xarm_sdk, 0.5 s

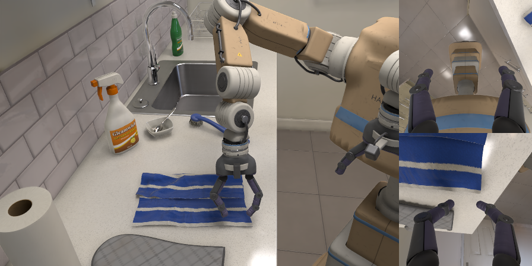R 425 -248 56, 20 21 -96, -71 70 0, 43, tips 0 -30 146, 0 29 147. L 283 -11 189, 0 0 -100, 0 -100 0, 126, tips 0 75 146, 0 -74 147. Camera 855 124 669, -55 -62 -56, -72 69 -6
right.set_servo_cartesian([425.4, -248.1, 55.9, 179.8, 17.0, -134.6])
right.set_gripper_position(291)
right.move_thumb(0.0, -30.3, 146.2)
right.move_index(0.0, 29.4, 146.7)
left.set_servo_cartesian([283.4, -10.5, 189.0, -179.9, 0.2, 0.1])
left.set_gripper_position(850)
left.move_thumb(0.0, 74.6, 146.0)
left.move_index(0.0, -74.0, 146.5)

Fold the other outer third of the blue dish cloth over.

right.set_servo_cartesian([425.3, -249.3, 31.1, 179.8, 17.0, -134.6])
right.set_gripper_position(292)
right.move_thumb(0.0, -29.8, 145.7)
right.move_index(0.0, 29.4, 147.0)
left.set_servo_cartesian([283.5, -10.4, 189.0, -180.0, 0.1, 0.1])
